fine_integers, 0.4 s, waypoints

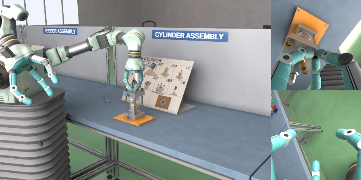R 445 -481 307, 65 -11 -75, -74 13 -66, 86, tips 0 -51 147, 45 25 147, -45 25 147. L 571 129 168, -2 -5 -100, 47 -88 3, 8, tips 0 11 146, 11 -6 145, -11 -6 146. Base. Camera 860 -1203 504, -20 95 -24, 98 21 -2
44488,-48057,30731,-16567,19680,-7479,8623,0,-5078,14655,4470,2518,14700,-4457,2531,14685,57053,12884,16846,30086,7520,-438,757,0,1059,14589,1077,-625,14514,-1077,-598,14555,0,0,0

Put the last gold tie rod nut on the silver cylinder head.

44487,-48086,30717,-16580,19689,-7476,8636,0,-5133,14665,4450,2502,14698,-4518,2534,14698,56967,12795,16508,31060,1304,-565,0,0,-89,13995,-300,145,13670,344,231,13695,7,-12,-1
